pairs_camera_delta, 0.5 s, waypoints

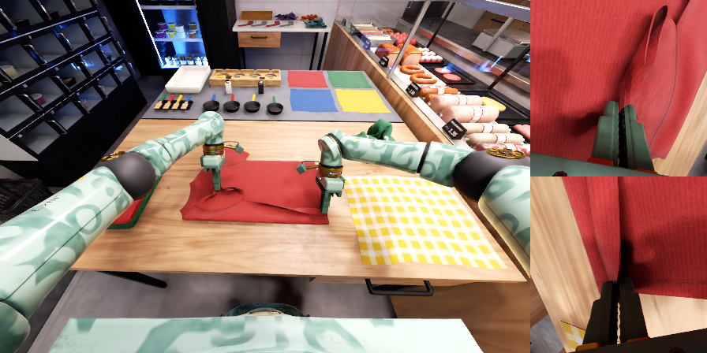R 192 106 580, -1 93 38, 2 -38 93, 5. L -171 34 639, 0 93 37, 0 37 -93, 4. Base. Head 0 52. Camera 1351, 0 -62 -78

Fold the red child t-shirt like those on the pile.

R: position x=+1 y=+0 z=+0 rotation rx=-0.4 ry=+0.1 rz=+0.1 grip=+1 | L: position x=+0 y=+1 z=+2 rotation rx=+0.0 ry=+0.0 rz=-0.1 grip=-3 | base forward=+0 left=+0 turn_left=+0.0 | head pan=+0.1 tilt=+0.0
